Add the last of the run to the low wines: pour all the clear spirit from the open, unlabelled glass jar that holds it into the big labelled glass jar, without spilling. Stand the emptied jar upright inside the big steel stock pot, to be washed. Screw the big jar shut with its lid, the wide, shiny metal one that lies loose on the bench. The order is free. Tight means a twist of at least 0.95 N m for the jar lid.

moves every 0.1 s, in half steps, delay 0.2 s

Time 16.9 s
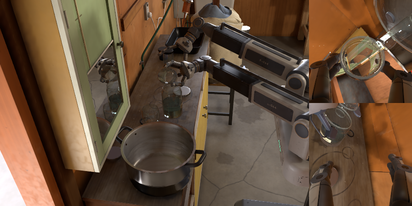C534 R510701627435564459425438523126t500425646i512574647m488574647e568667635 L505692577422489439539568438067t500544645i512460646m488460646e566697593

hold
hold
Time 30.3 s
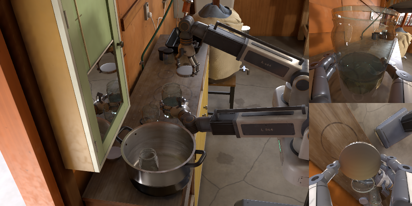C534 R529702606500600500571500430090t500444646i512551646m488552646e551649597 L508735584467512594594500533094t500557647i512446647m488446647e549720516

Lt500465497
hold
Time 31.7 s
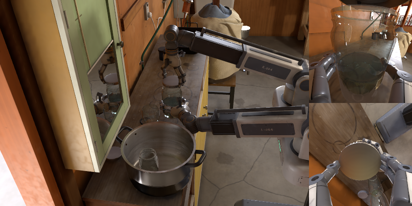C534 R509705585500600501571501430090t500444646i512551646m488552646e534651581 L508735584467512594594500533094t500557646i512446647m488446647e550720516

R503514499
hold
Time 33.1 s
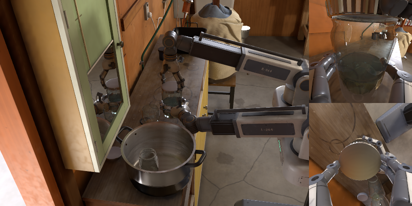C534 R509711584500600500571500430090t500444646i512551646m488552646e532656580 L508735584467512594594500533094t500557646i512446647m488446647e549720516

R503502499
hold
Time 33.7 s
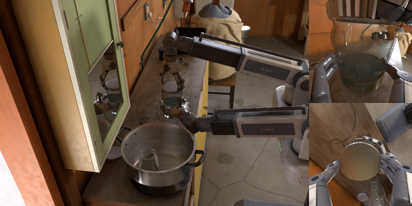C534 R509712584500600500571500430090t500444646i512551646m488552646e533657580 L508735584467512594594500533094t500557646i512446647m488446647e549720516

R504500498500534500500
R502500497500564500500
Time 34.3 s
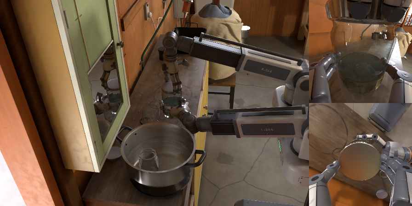C534 R509712584500600500531500405090t500444646i512551647m488552646e533657579 L508735584468512594594500533094t500557646i512446647m488446647e549720516

R501500496497614501500
R501500496497614501500
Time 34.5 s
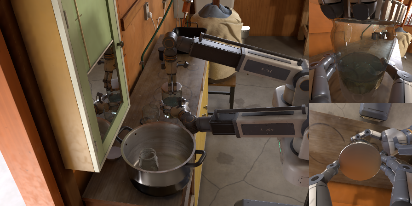C534 R508712584500600500493500400090t500444646i512551647m488552646e533657579 L508735584468512594594500533094t500557646i512446647m488446647e549720516

R501500496497614501500
R501500496497614501500
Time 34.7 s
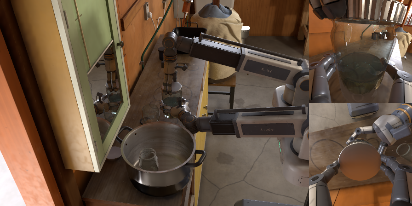C534 R508712584500600501456500410090t500444646i512551647m488551646e532657579 L508735584468512594594500533094t500557646i512446647m488446647e549720516

R501500496497614501500
R501498496497606501500
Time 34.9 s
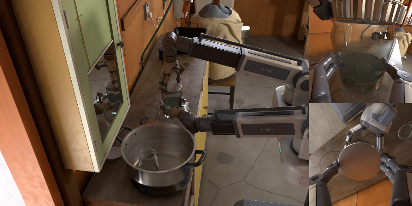C534 R508712584500600501425501433090t500444646i512551647m488551646e532657579 L508735584468512594594500533094t500557646i512446647m488446647e549720516

R499500497497594501500
R499500497499576502500
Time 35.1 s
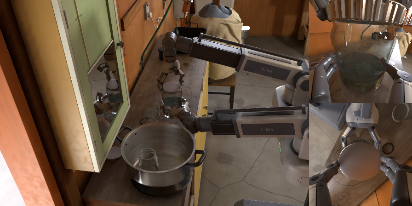C534 R508712584501600501406501466090t500444646i512551647m488551646e532657579 L508735584468512594594500533094t500557646i512446647m488446647e549720516

R499500497499558502500
R501498496499544502500
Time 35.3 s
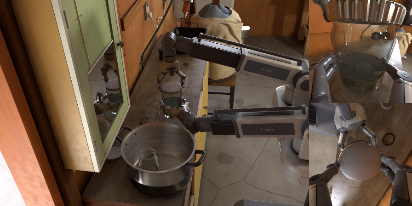C534 R508712584501600500400501496090t500444646i512551647m488551646e531657579 L508735584468512594595500533094t500557646i512446647m488446647e549720516

R501500496498534503500
R501500498499530502500
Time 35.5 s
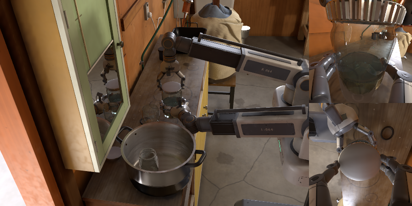C534 R508712584501600501401501514090t500444646i512551647m488551646e531657579 L508735584468512594595500533094t500557646i512446647m488446647e549720516

R501500498499528502500
R499498497499528502500
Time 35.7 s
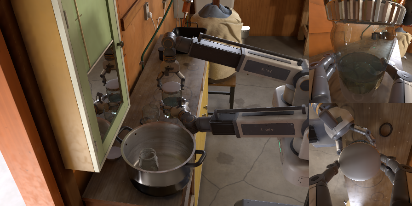C534 R508712584501600500403501524090t500444646i512551647m488551646e531657579 L508735584468512594595500533094t500557646i512446647m488446647e549720516

R501498496499530502500
R499500497501530503500
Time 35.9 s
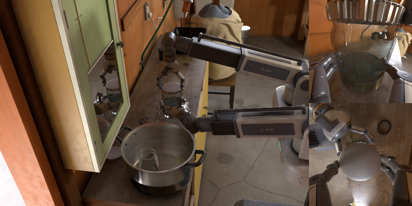C534 R508712584501600500406501533090t500444646i512551647m488551646e531657580 L508735584468512594595500532094t500557646i512446647m488446647e549720516

R501500498501530503500
R499498497501530503500
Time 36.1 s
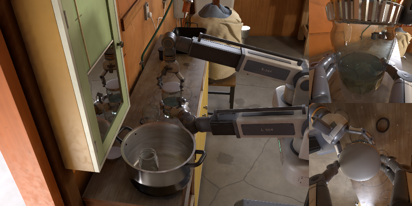C534 R508712584501600500409501542090t500444646i512551647m488551646e531657580 L508735583468512594595500532094t500556646i512446647m488446647e549720516

R498498499500532500500
R498500499500530500500
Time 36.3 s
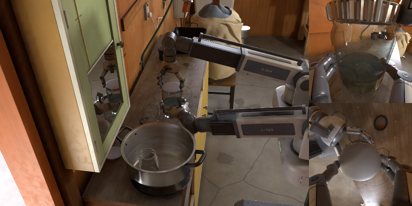C534 R508712584500600500413500550090t500444646i512551647m488551646e532657580 L508735583469512594595500531094t500557646i512446647m488446647e549720516

R500500500501524503500
R500500500501518503500
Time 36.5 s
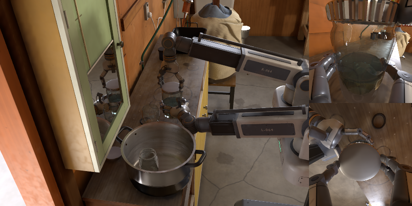C534 R508712584501600500418501557090t500443646i512551647m488551646e531657580 L508735583470512595595500530093t500556646i512446647m488446647e548720516

R500498500500496500500 L502498501500500500500
hold
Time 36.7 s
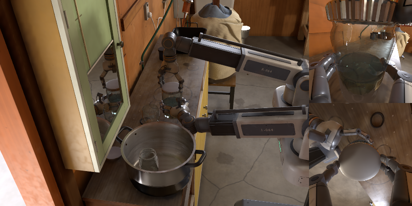C534 R508712583500600500420500561090t500443646i512551647m488551646e531657580 L508735583470512595595500530093t500556646i512446647m488446647e548720516

hold
Lt500464498i500531497m500532497
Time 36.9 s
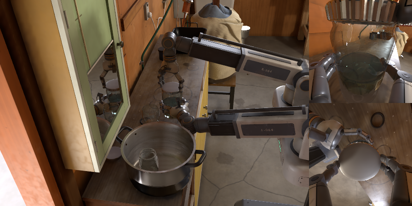C534 R508712584501600499418501558090t500443646i512551647m488551646e531657580 L508735583472512595596500528093t500556646i512446647m488446647e547720516

hold
Rt500523500i500483500m500482500 Lt500480501i500518500m500518500
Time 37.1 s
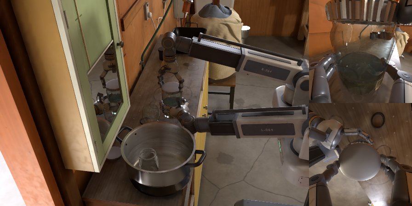C534 R508712584501600500419501558090t500443646i512551647m488551646e531657580 L508735584471512595596500529093t500556646i512446647m488446647e547720516

Rt500502500i500498500m500498500 Lt500498500i500502500m500502500
Rt500499500i500501500m500501500 Lt500501500i500499500m500499500
